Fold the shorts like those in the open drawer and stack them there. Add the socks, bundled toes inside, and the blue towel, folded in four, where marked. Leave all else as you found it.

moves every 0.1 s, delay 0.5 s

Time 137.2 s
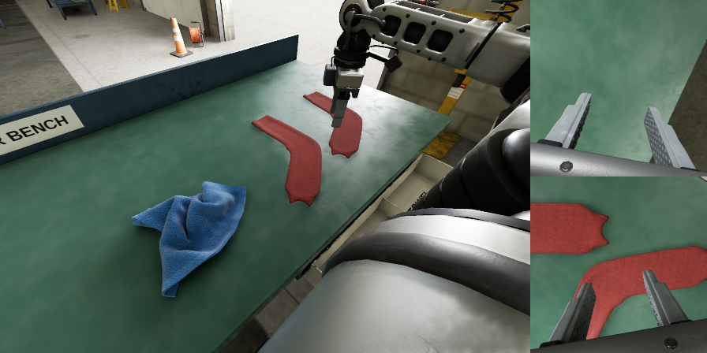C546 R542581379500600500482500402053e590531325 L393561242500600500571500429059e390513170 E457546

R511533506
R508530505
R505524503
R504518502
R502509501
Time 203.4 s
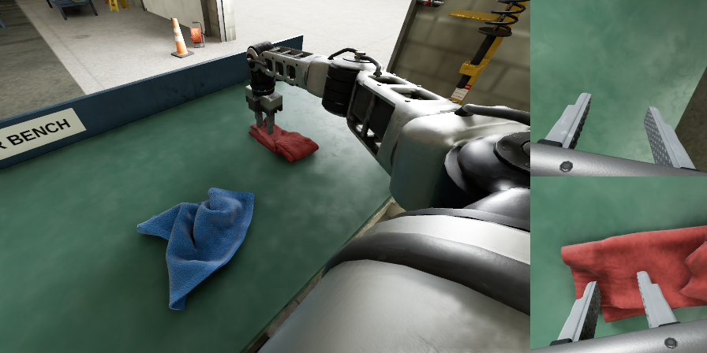C546 R496608406504600504567500426041e533544344 L393560242500600500571500429059e390513170 E457546

hold
hold
R501504499499500500497
R501505499
hold
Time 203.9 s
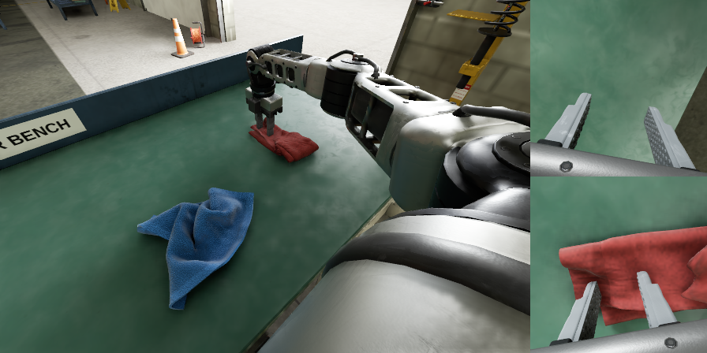C546 R496609406504600504567501426039e533545344 L393560242500600500571500429059e390513171 E457546

R501505500500500499495
hold
R501505500500500499493
hold
R501505500500500500493
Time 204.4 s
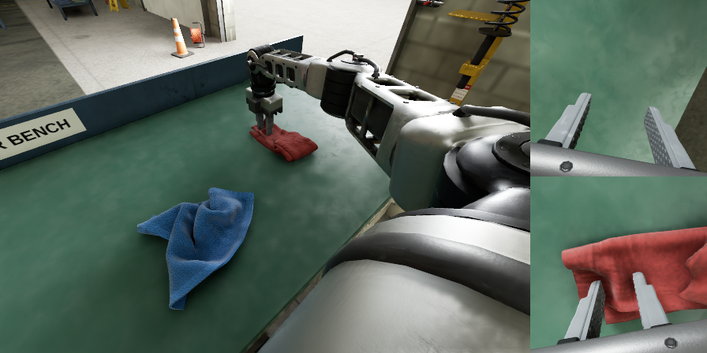C546 R496609406503600504567501425032e533545344 L393560242500600500571500429059e390513171 E457546

hold
R501505499499500500494
hold
hold
hold
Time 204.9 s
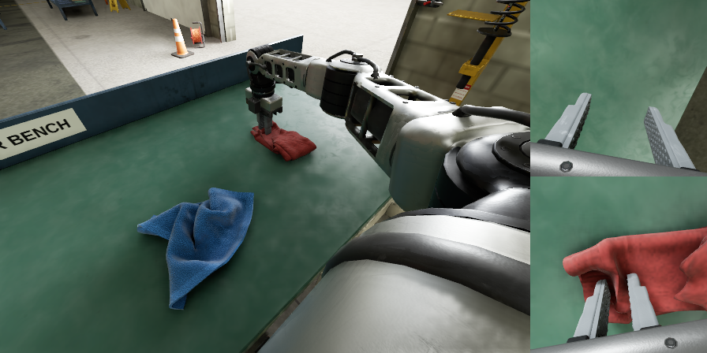C546 R496609407504600504567501425014e533545344 L393560242500600500571500429059e390513171 E457546

R500504500
hold
hold
hold
R501505499
